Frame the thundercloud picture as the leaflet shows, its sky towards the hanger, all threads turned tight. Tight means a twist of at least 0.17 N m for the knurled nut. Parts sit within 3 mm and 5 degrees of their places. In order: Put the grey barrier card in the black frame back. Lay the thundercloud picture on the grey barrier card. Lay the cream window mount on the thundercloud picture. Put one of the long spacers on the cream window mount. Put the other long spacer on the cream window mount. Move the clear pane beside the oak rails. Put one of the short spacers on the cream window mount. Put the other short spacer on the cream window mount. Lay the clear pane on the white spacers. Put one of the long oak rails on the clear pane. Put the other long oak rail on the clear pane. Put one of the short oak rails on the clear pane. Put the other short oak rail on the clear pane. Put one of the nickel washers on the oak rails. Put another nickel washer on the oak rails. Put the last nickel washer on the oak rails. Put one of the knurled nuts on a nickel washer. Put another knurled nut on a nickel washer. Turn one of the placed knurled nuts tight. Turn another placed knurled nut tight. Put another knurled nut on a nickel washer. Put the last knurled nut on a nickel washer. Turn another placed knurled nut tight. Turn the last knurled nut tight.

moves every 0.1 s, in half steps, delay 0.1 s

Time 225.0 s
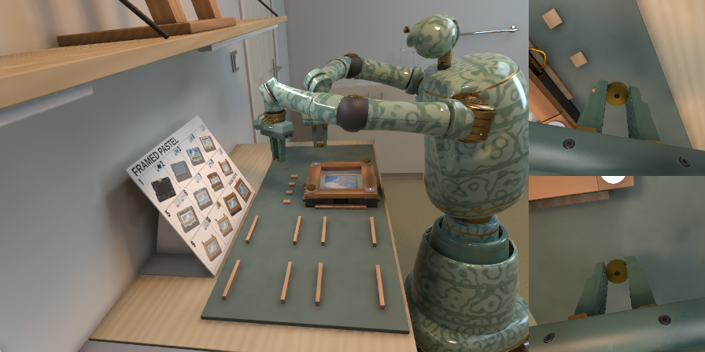C524 R538617563500600501400500501022e578559623 L503615535499600500431500572022e552568486

R470498472499404502500 L548500445501406498500e521470427
R469498474501404503500 L548500445498406499500e526470431
R469498474501404503500 L549498443498406499500e532468431
R470500472501404503500 L550500446501406498500e535468434
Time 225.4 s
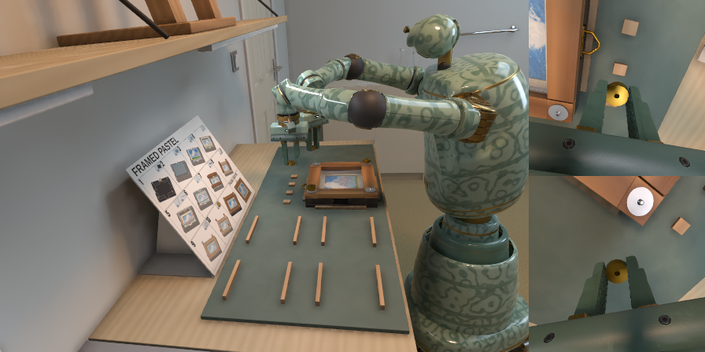C524 R530617557500600500424500435022e577559614 L513615524499600500401499511022e556562469

R472500472501408503500 L548500445501408498500
R480504473501420503500 L548500445498406499500
R489506472501438503500 L548498445498406499500
R500506477499462502500 L548498445500408500500
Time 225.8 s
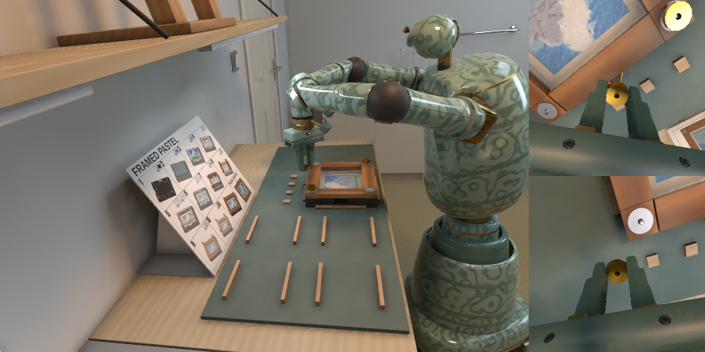C524 R525618551500600500476500403022e576560603 L523615512499600500417500444022e564555455

R506504483500484500500 L548498445500408500500
R505502491500494500500 L549500448501408498500e546494447
L549500448499406497500e542512445
L548500445499406497500e542524443
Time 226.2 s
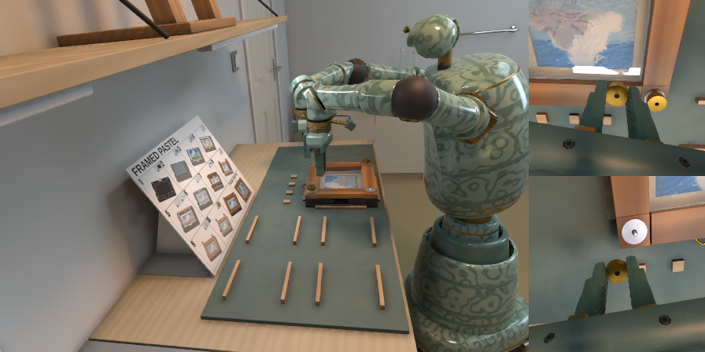C524 R525619548500600500489500401022e576561599 L533615501500600501471501404022e574552443

L548500445498406499500e546526445
L550500446498406499500e547530449
L549500448498410499500e549536450
L548502458500424500500e546538455
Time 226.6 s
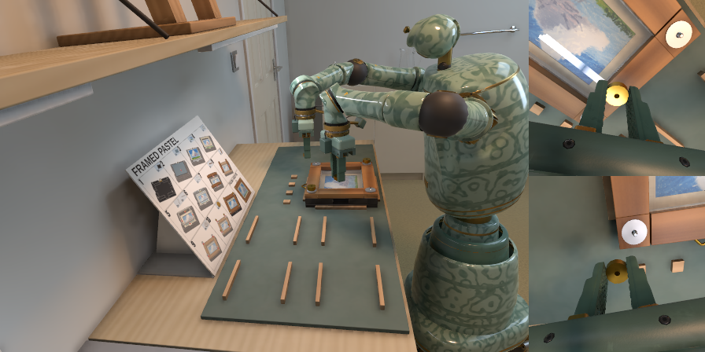C524 R525619548500600500489500401022e576561599 L544615489500600500540500408022e584558431

L546506468500440500500e538536467
L535508481499462497500e525526477
L524506494499482497500e510516491
L513502500
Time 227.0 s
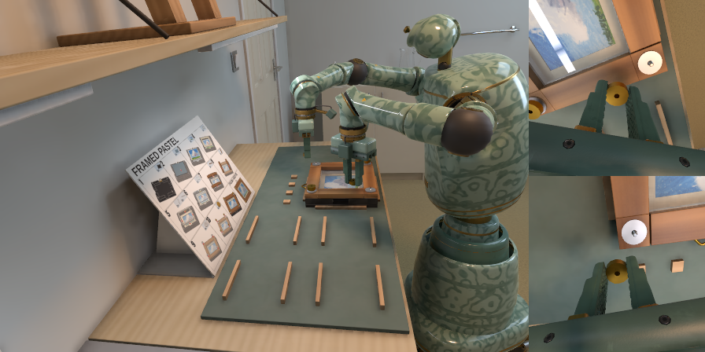C524 R525619548500600500489500401022e576561599 L552616483500600500571500430022e592565424

hold
hold
hold
R509500493 L511500500
R516500485 L523502500
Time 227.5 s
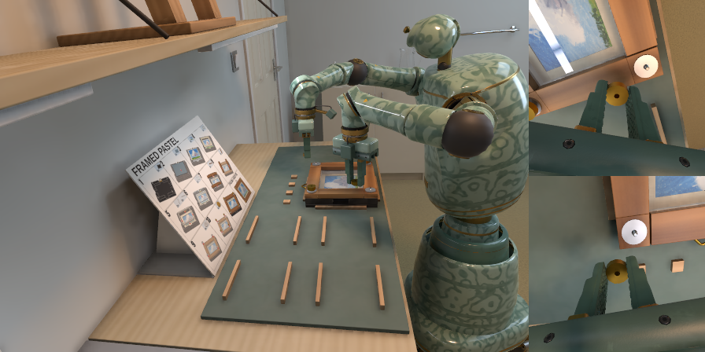C524 R525619548500600500489500401022e576561599 L553616483500600500572500430022e593566423

R524500475 L534502500499500502500
R528502470 L540502500
R524502475 L538504501502500501500
R520502482 L528506500
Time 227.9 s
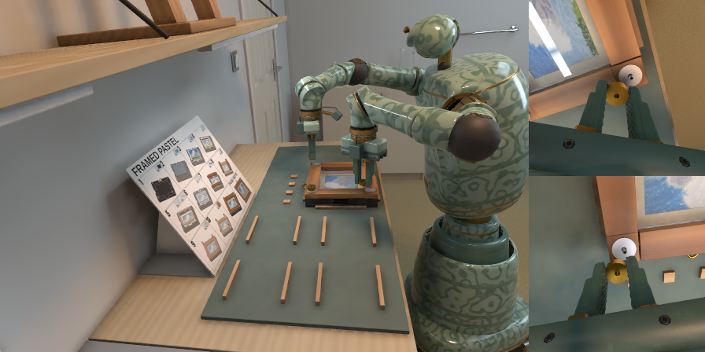C524 R530619543500600500489500401022e577561598 L559617483499600500572501430022e596569421

R510504491 L515506501500500500500
R503506497 L506506500
R502508501 L502506501
R502508501 L500506500
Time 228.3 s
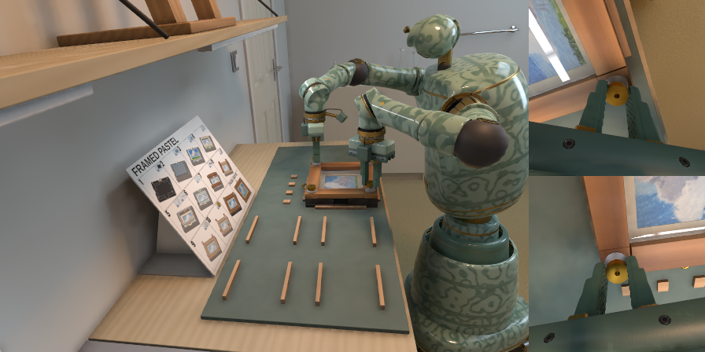C524 R532620541500600500489500401022e577561597 L563619483499600500572501430022e598571420

L500506500
R500502500
L502500501
R500500500502500501500
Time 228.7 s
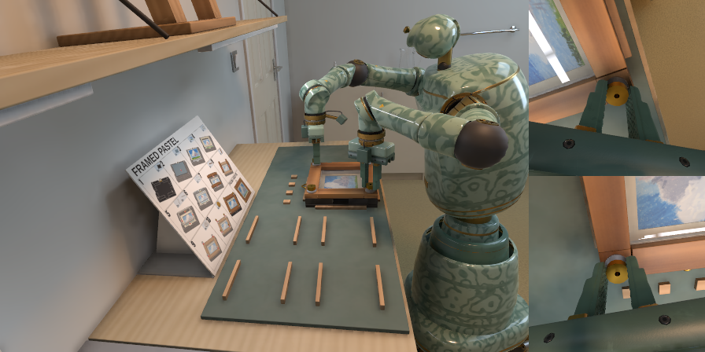C524 R532622541500600500489500401023e576562597 L563620483499600500572501430022e598571420

hold
R500500500500500500500
R501500498500508500500 L502500501500508500500
R501500498500548500500 L502500501500548500500
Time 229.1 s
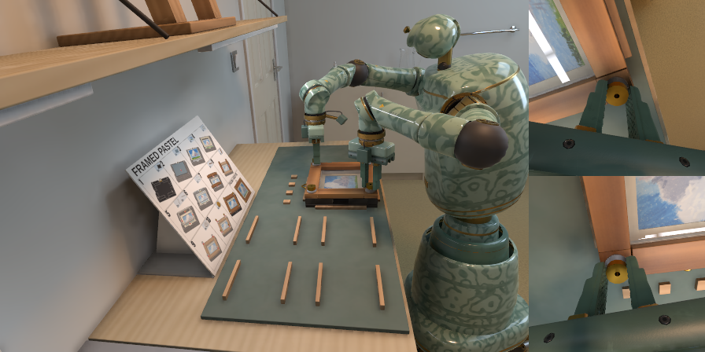C524 R532622541500600501489501401022e577562597 L563620483499600500572501430022e598571420

R501500498498592499500 L502500501502592501500
R501500498499612497500 L502500501502612501500
R501500498497614497500 L502500501503616499500
R501500498496616499500 L502500501503618499500
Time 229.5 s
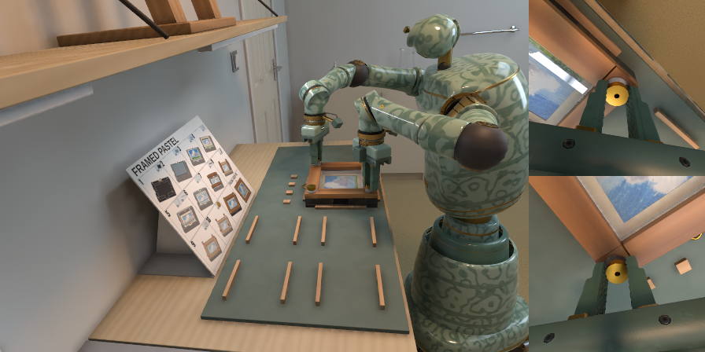C524 R532622540500600501437501422022e577562596 L563620483499600501523501403022e598572420

R500500500498616499500 L501500503503618499500e501498503
R500500500498616499500e496512505 L501500503502616501500
R500500500496616499500 L501500503502616501500
R500500500496616499500 L501500503503616499500
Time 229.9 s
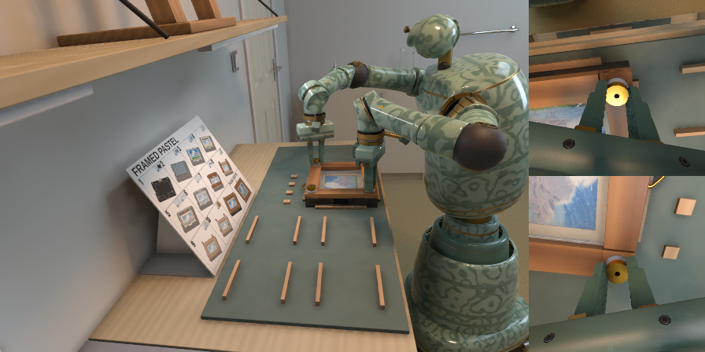C524 R532622540500600500400500497022e576564597 L563620483500600501440500420022e597572420

R500500500499616497500 L501500503503616499500
R502500501499614497500 L501500503503616499500
R502500501497614497500 L501500503503616499500
R502500501497616497500 L501500503503616499500
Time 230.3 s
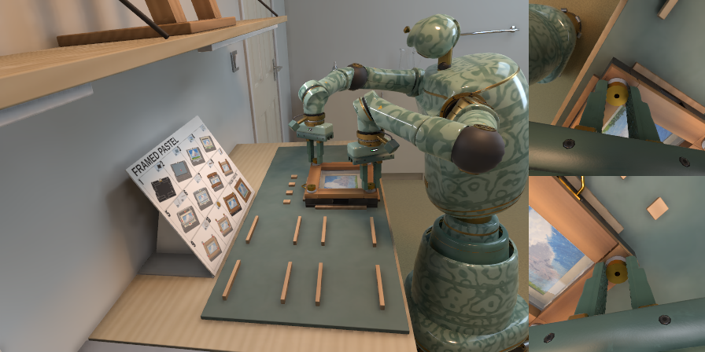C524 R531622540499600500433500574022e576565597 L563620483500600500400500495022e597574420

R502500501497616497500 L501500503503616499500
R504500501497616497500e495518507 L501500503503616499500e499498502
R504500501497616497500 L500500504503618499500
R504498500497616497500 L502500505503618499500
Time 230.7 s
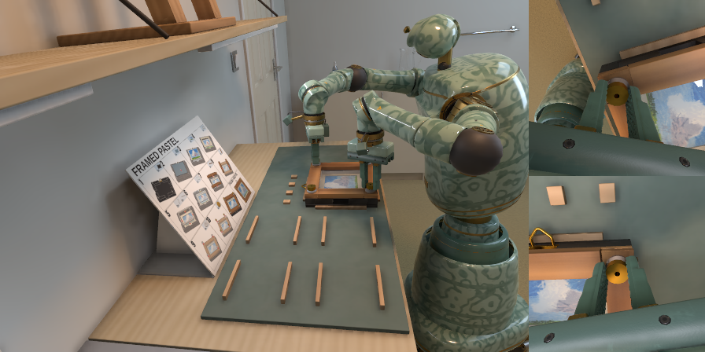C524 R531622541499600500514500599022e575567598 L563620483500600499432501573022e596574420

R504498500496616499500 L503500503504616500500
R504498500496616499500 L503500503504616500500
R503498499496616499500 L502500505504616500500
R503498499496616499500 L502500505504618500500
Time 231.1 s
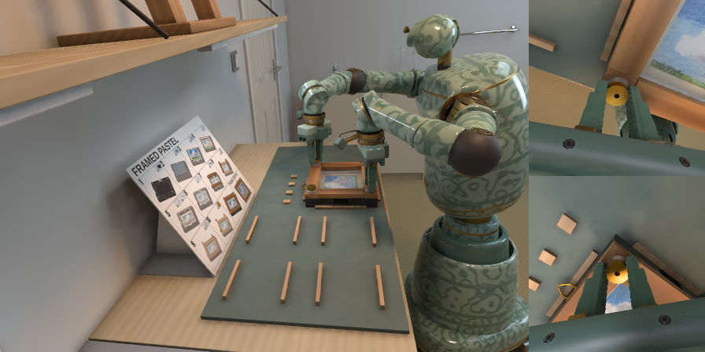C524 R531622541499600501584500554022e575569599 L563620483500600499512501599022e596575420

R503498499496616499500 L503500503504618500500e503500499
R503498497494614498500 L503500503504616500500
R503498497496616499500 L503500503503616499500
R503498497497616497500e497522497 L503500503503618497500
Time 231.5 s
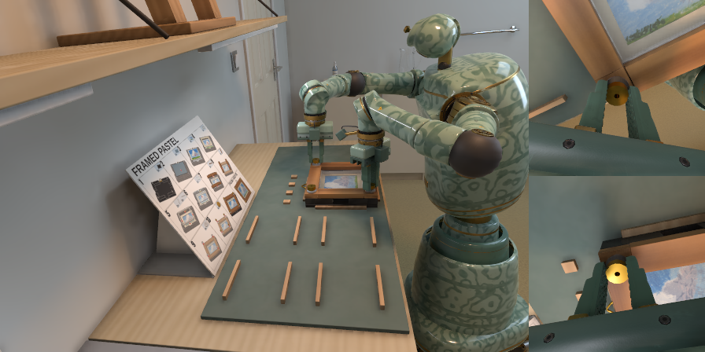C524 R532622541499600501596501471022e574571599 L563620483499600499584501554022e596576420

R501498498496606499500 L503500503503608497500
R501498498496566499500 L503500503503566499500
R501498498496524499500 L503500503503524499500
hold
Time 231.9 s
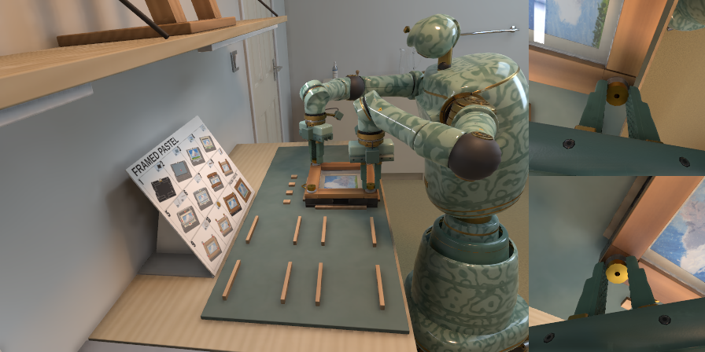C524 R532622541500600501552501415022e574575599 L563620483499600499599501485022e596577420

hold
R501498498499450502511 L503500503501450498511
R501498498499400502500 L503500503500400500500
R498498499501382503500 L500500500498382499500e501490496
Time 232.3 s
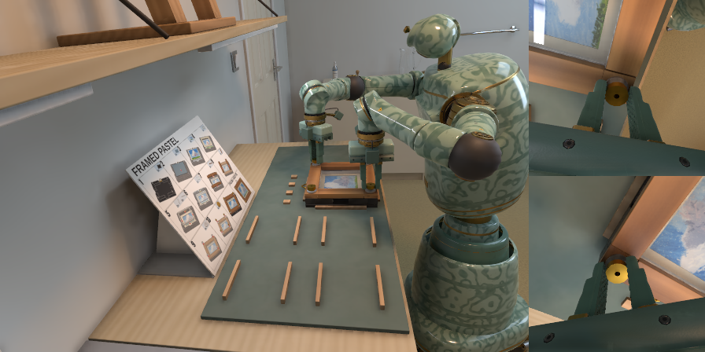C524 R532622541500600500562500421032e574574599 L563620483500600500600500496033e596577420

R500498500501382503500 L500498500498382499500
R502500501502384501500 L500498500500382500500
R500500500501384503500 L500500500499384502500
R501498498501382503500 L501498498497382501500
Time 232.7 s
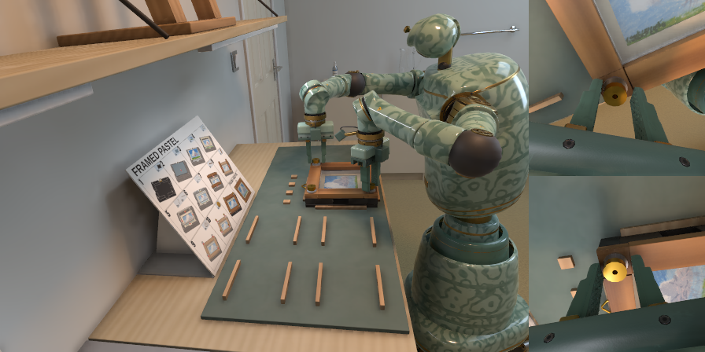C524 R532622541500600500600500497033e574571599 L563620483500600500566500575033e596576420

R500498500501382503500 L502498501498382499500
R500498500501382503500 L502498501498384499500
R502500501502382501500 L500500500498384499500
R502500501501384503500 L500500500498382499500
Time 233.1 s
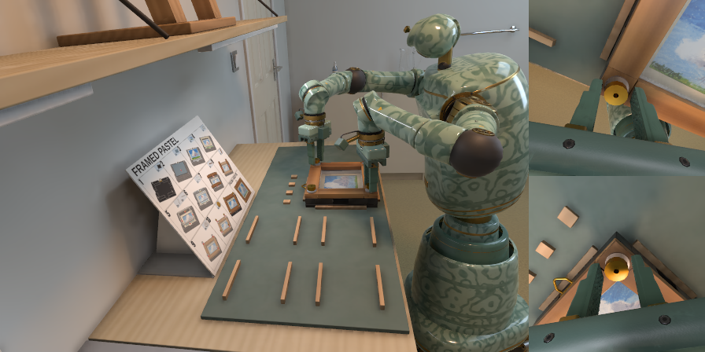C524 R532622541500600500565500576033e575568599 L563620483500600500484500599033e596575420

R500498500501384503500e502494505 L502498501497382501500e503490499
R500498500501384503500 L502498501497382501500
R503500499501382503500 L500498500498382499500
R503498499501382503500 L503498499498382499500
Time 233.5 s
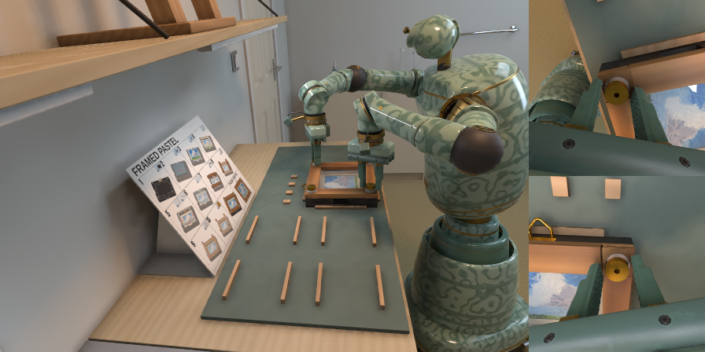C524 R532622541500600500483500599033e575567598 L563620483500600500414500550033e597574420

R502498501501382503500 L503498499497382501500
R500498500501382503500 L500500500499382502500
R500498500501384503500 L500500500500384500500
R500500500501382503500 L502500501498382499500e502490501
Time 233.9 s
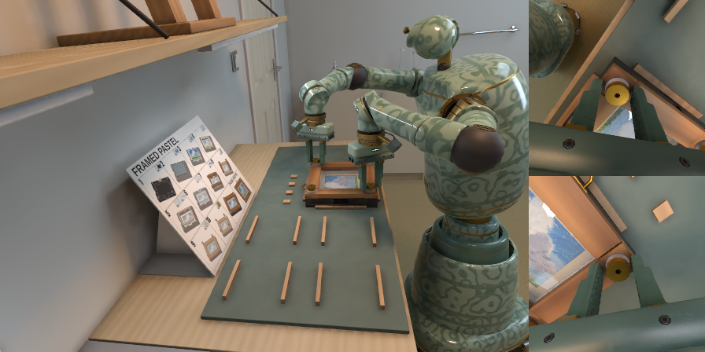C524 R532622541500600500413500550033e576565598 L563620483499600500406499466033e597574420

R502500501501382503500 L502498501498382499500
R502500501502382501500 L502498501498382499500
R502500501502384501500 L502500501500384500500
R500498500501382503500 L500498500499382502500
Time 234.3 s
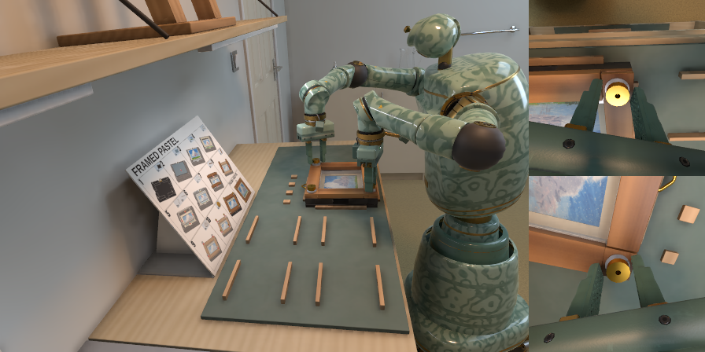C524 R532622541500600500407500464033e576563597 L563620483500600500467500406033e597572420

R502498501501380503500 L500498500497382501500
R502498501501382503500 L502498501498382499500
R500500500501390503500e500498500 L500500500500388500500e504490500
R500500500501412503500 L500500500499412502500
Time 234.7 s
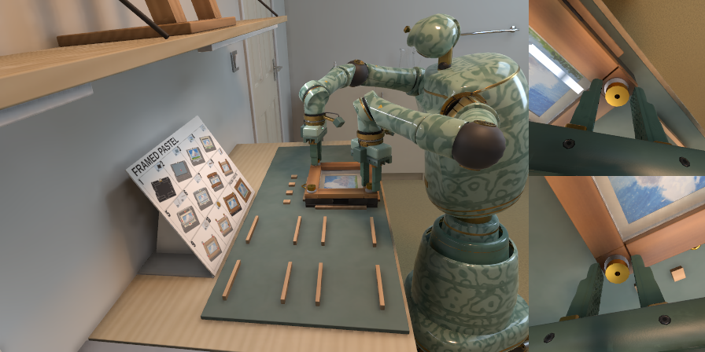C524 R532622541500600500469500405033e577562597 L563620483500600500552500415033e597572420

R503498499502448501482 L502498501499450502482
R503498499500516500500 L502498501500520500500
R503498499499578497500 L502498501501584498500
R503498499499606497500 L502498501503614499500
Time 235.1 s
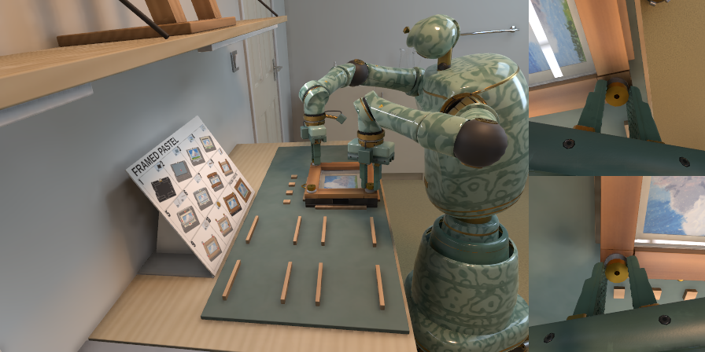C524 R531622541499600500502500400024e577562597 L563621483500600500577500436024e598571420

R503498499498612499500e497510503 L502498501502620501500
R503498499498610499500 L502498501502618501500
R503498499496612499500 L502498501502620501500
R503498499496612499500 L502498501502620501500
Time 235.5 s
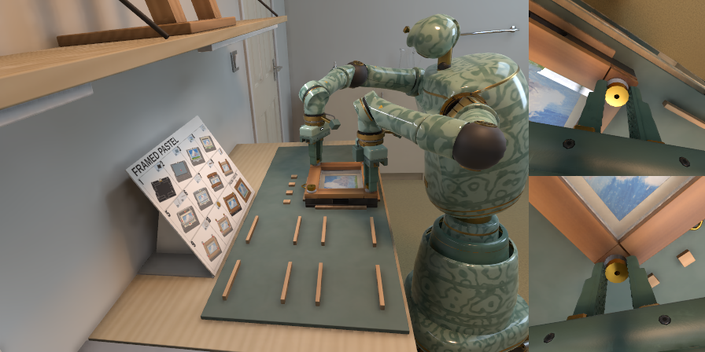C524 R531622541500600501429500429024e576563597 L563621483500600500501500400024e597572420

R503498499496610499500 L501498503502620501500
R502498501499610497500 L501498503502620501500
R504498501499610497500 L501498503503618499500e499500504
R504498500498610499500 L501498503503618499500
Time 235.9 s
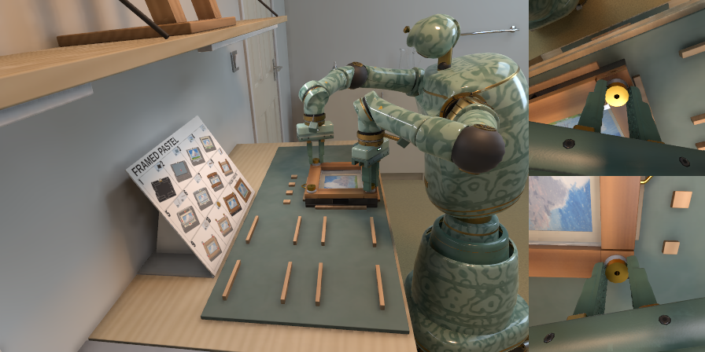C524 R531622541500600500400500505024e576564597 L563621483500600500422500437024e597574420

R504498500498610499500 L501498503502618501500
R504498500497610497500 L502498501502618501500
R504498500497610497500e496512505 L502498501502620501490
R504498500499610497500 L502498501502618501500e498502499
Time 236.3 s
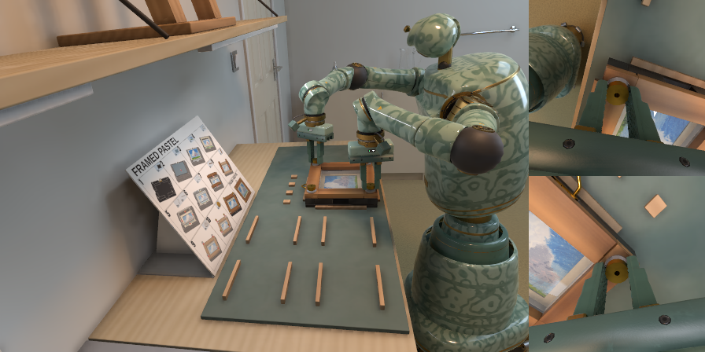C524 R531622541499600500436500577024e576565598 L563621483500600500402500520022e596574420

R504498500499610497500 L502498501502618501500
R504498500497612497500 L502498501502620501500
R503498499496610499500 L500498500503618499500
R503498499496610499490 L499498502503618499500
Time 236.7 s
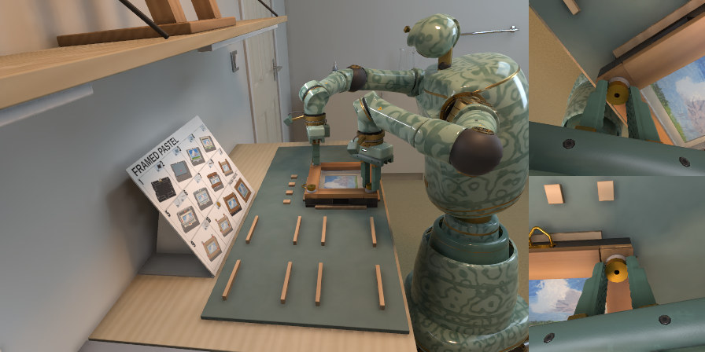C524 R532622541500600501514500599023e575567598 L563621483500600499454501589022e596575420

R503498499496610499500 L499500502504618501500e501500498
R503498499497610497500 L501500503504618501500
R503498499497610497500e497518501 L501498503504618500500
R503498499496608499500 L501498503504618500500
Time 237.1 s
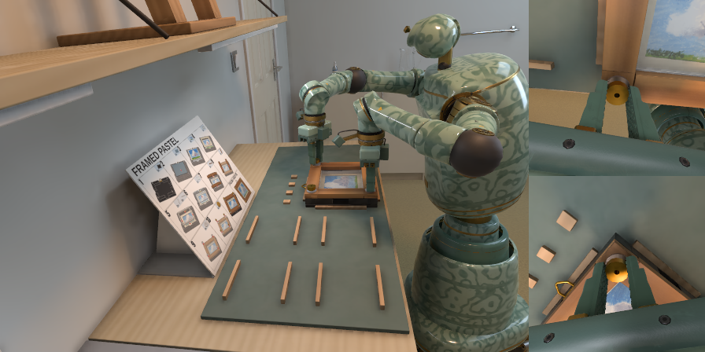C524 R532622541500600501582500557023e575568598 L563621482500600499540501592022e596576420

R503498499496610499500 L500500504504618500500
R501498498496612499500 L500500504503620499500
R501498498496610499500 L502500505503612499500
R501498498496610499500 L502500505503570499500
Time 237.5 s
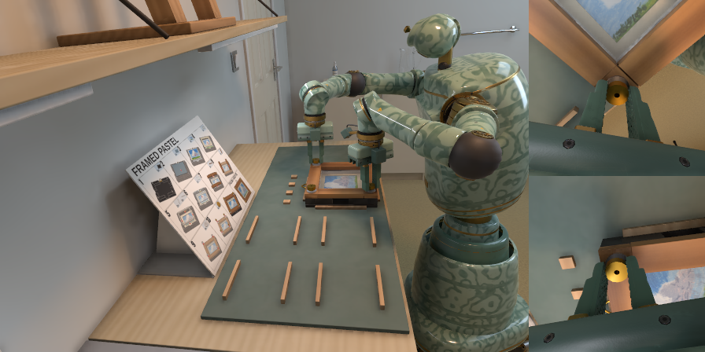C524 R532623541499600501597501478022e574572598 L563621482500600499596500527022e596577420

R503496499496602499500
R503496499496564499500 L502498505503504499500
R503496499496522499500
hold
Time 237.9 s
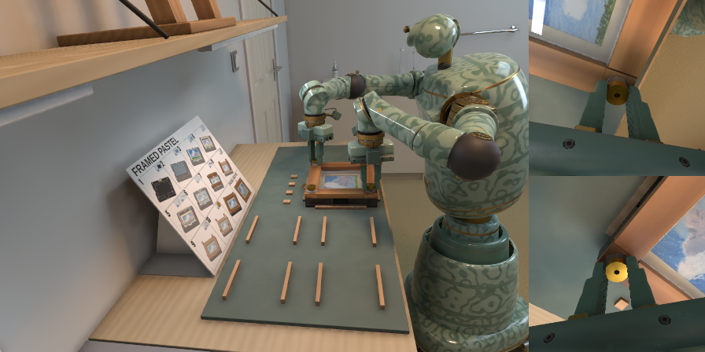C524 R532623541499600501562501421022e574574599 L563621482500600499600500495022e596577420

R503496499498500499500
R503498499498492499511 L502498505503490499511
R503498499500450500500 L502498505503450499500
R503498499500406500500 L501500503500408500500
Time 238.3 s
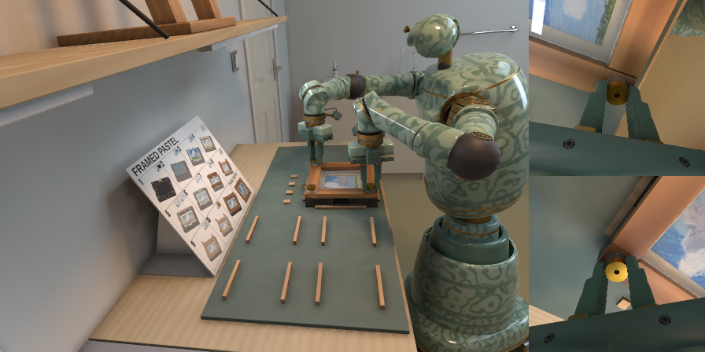C524 R532623541500600500561501421022e574574599 L563621483500600499600500498030e596577420

R500498500501388503500 L501500498498388499500e503492497
R499498502501386503500 L501498498498386499500
R502498501501386503500 L502498501499386502500
R502500501501384503500e497496501 L502500501497384501500
